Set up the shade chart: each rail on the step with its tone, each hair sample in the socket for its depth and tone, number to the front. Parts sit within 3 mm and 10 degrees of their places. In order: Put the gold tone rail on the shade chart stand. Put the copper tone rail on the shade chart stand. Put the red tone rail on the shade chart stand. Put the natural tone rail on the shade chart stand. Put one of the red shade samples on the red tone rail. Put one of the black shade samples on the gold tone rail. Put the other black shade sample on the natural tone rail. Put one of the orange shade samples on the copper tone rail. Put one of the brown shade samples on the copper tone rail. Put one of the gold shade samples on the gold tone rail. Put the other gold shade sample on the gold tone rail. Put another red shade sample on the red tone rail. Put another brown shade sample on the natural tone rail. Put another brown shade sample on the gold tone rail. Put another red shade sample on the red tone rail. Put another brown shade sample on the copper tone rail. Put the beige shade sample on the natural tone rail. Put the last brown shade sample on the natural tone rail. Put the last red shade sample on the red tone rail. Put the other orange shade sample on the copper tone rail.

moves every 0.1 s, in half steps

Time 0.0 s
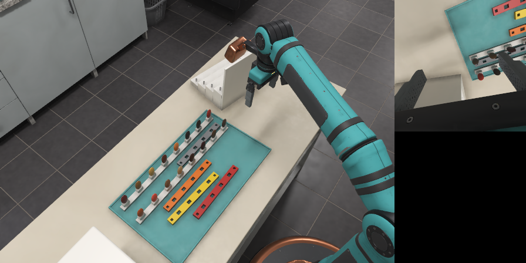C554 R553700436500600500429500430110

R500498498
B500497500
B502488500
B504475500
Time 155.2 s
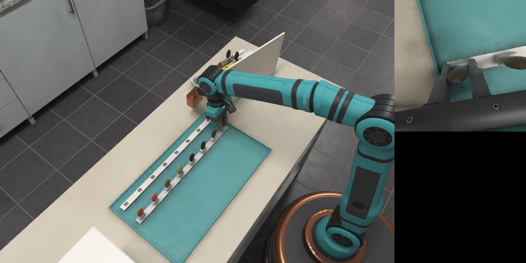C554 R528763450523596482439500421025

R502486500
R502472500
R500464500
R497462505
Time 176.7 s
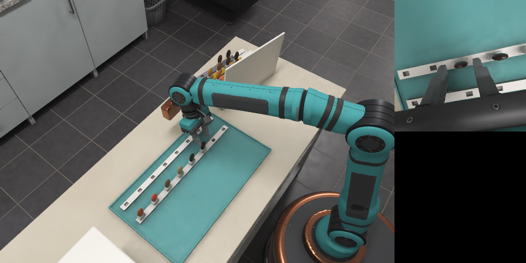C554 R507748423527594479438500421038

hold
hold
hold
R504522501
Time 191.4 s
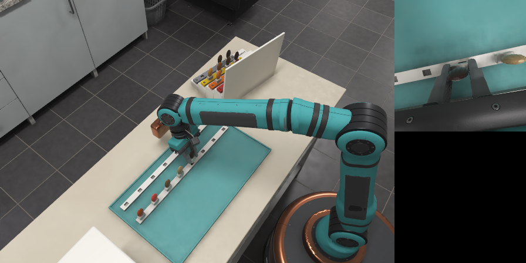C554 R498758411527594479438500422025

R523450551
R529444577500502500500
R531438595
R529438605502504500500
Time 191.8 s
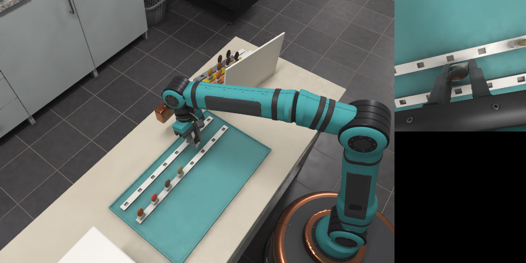C554 R501750421526594478437499422025

R527438609502504500500
R523440610500506498500
R521442612500506500500
R524446614500506500500
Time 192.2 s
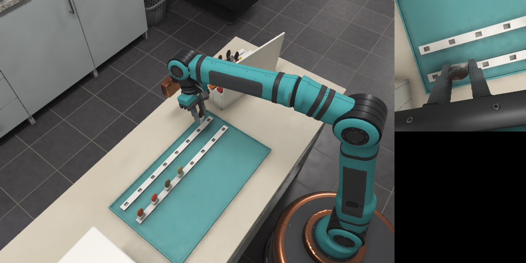C554 R505739441526594478435500424025

R528448613502506500500
R534452612502506498500
R540454612500506500500
R547460611500504500500
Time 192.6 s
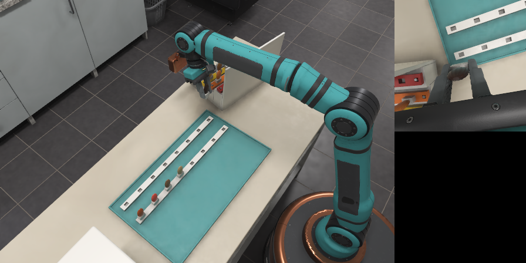C554 R510729463525594477432500427025

R555464609500504500500
R563468606502506500500
R571472603
R576478599502506498500
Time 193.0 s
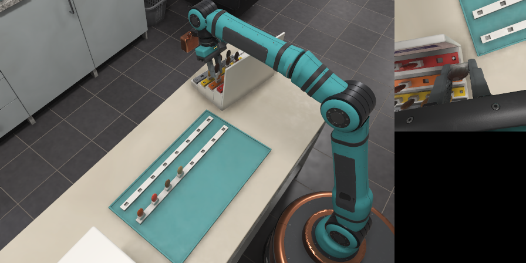C554 R522723486523594476429500430025

R580482596500504498500
R584484593500504500500
R585486593500504500500
R587492591502506500500
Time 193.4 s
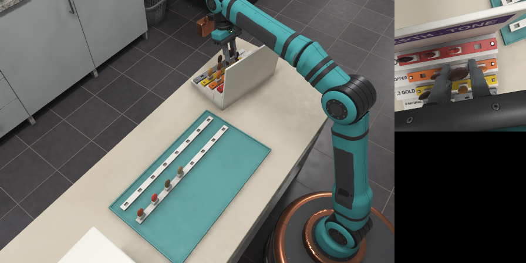C554 R537720504523594475427499432025

R585506589
R576534582500504498500
R562560572
R542586553
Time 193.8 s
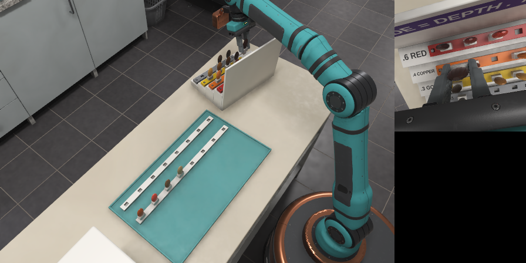C554 R551725520522594474425499434025

R523594533502500500500
R510580517
R503556508
R500530502
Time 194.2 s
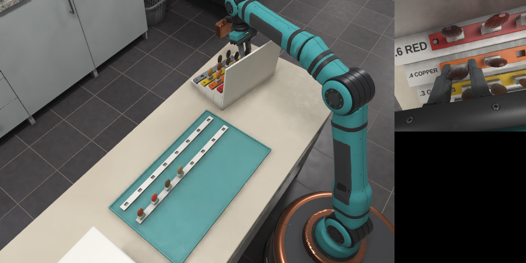C554 R554741525522594474425500434025

hold
hold
hold
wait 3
R499496496
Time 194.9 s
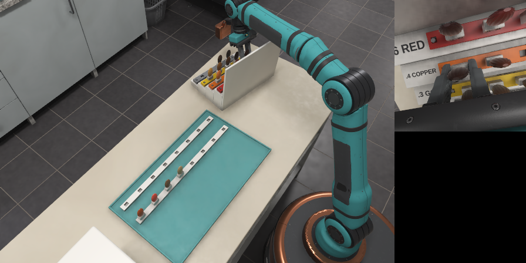C554 R554742526522594474425500434025

hold
R499498496
hold
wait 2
R498498498
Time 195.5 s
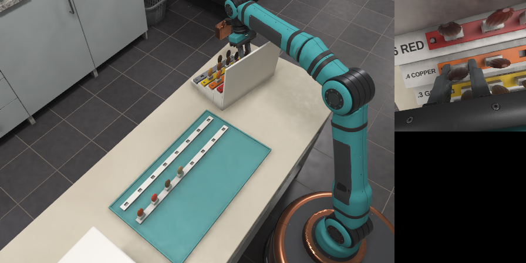C554 R554742525522594474425500434025

R496500499
R496504501
R498506498
R500510498
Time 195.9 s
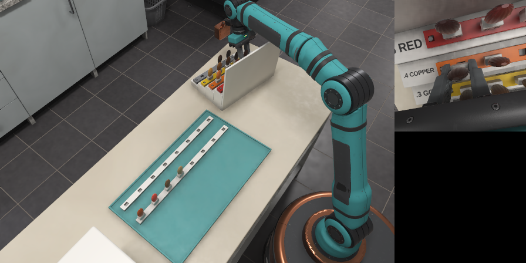C554 R553744526522594474425500434025

R502510498
R502510498
R500510498
R500512498
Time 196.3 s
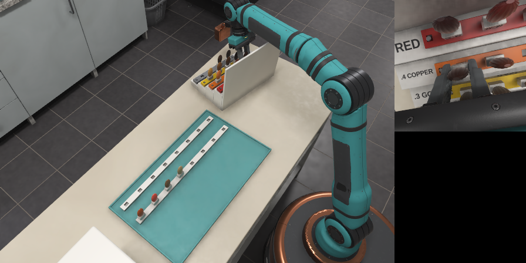C554 R553746526522594474425500434025

R500512498
R500508498
hold
hold
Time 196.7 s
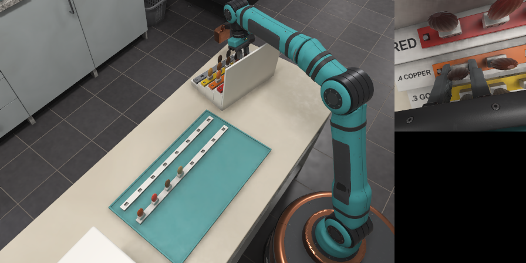C554 R553748526523594474425500434025

hold
R500498498500500500513
hold
hold
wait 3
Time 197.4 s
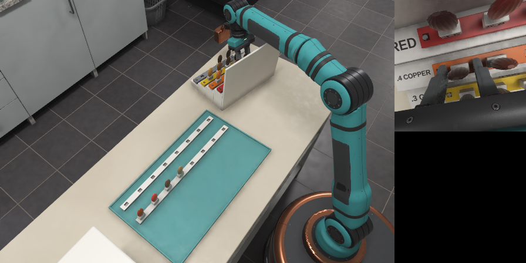C554 R553748526523594474425500434038

hold
hold
hold
hold
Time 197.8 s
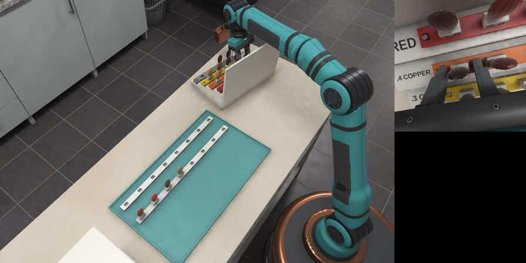C554 R553748526522594474425500434038

R502472498
R502444498
R504416497
R501404494
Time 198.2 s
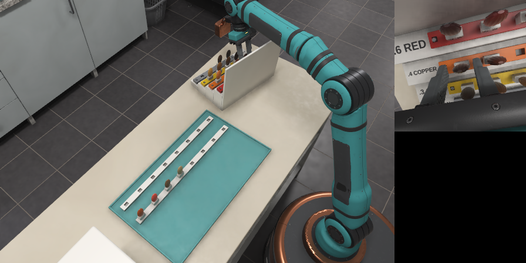C554 R553738526522594474425500434038

R482404474
R461414449
R441438423
R429462411
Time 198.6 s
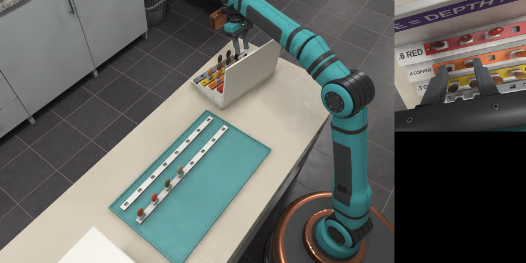C554 R547724518522594474425500434038

R422486404500498500500
R420502402
R422508402
R422512404500500502500
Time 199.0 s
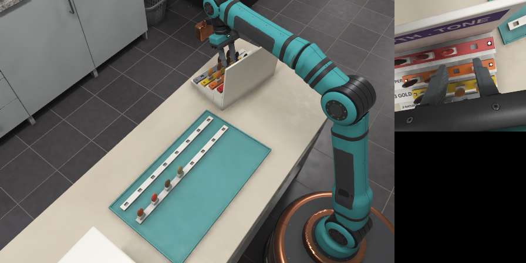C554 R531724498523594475425501433038

R422516404
R424516401500498502500
R428516399
R430516399500498502500
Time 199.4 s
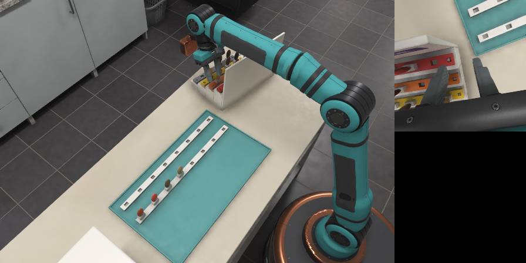C554 R517727480523594476426501433038

R433518396500498502500
R437518396500496502500
R441518393500496502500
R445518393500494502500
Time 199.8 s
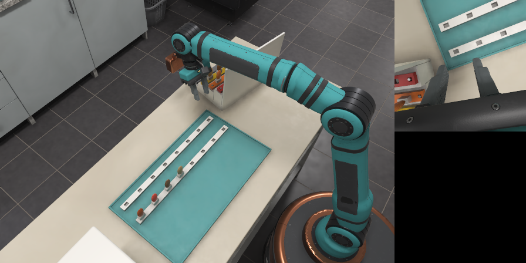C554 R505731460523595477428501431038

R451518390500494502500
R456520387500492502500
R462520386501492504500
R468522383501490504500
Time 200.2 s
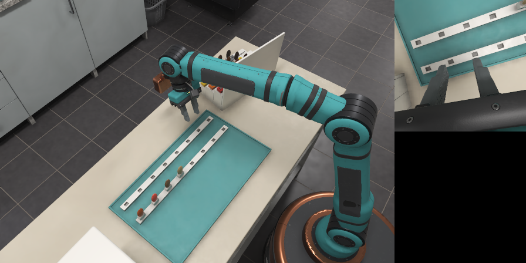C554 R497736439523595479432500427038

R472522383501490504500
R474524382500492502500
R474526384500492502500
R474528386500494502500
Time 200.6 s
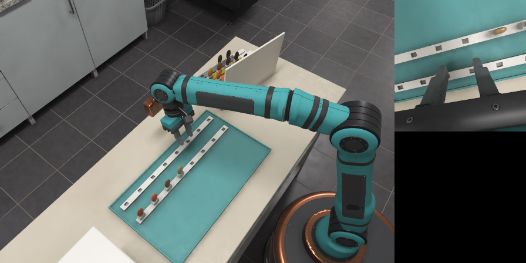C554 R491741417523595481436500423038

R475530392500494502500
R478528402500496502500
R483524422
R488518445
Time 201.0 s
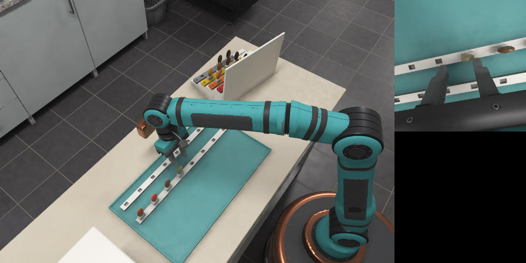C554 R487746401523596482438501421038

R494508471
hold
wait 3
R504498499
R506498501
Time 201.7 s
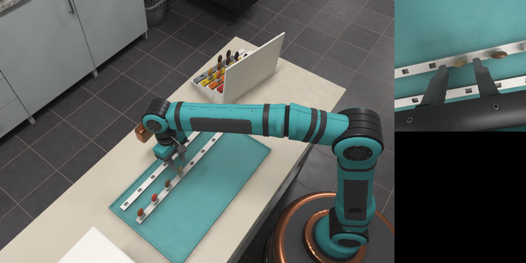C554 R486747397523596482438500421038

hold
hold
hold
R504522499
